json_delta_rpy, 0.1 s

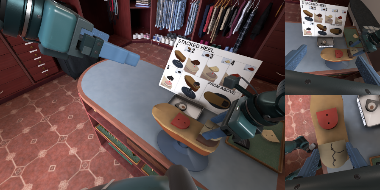R 383 -132 217, 20 39 -90, 89 -45 0, 59. L 350 128 455, 62 -56 -56, -66 -75 1, 110. Base. Camera 110 18 571, 71 16 -69, 22 -97 0

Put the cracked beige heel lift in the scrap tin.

{"right": {"position": {"x": 14.1, "y": 1.3, "z": 4.4}, "grip": 0.42}}
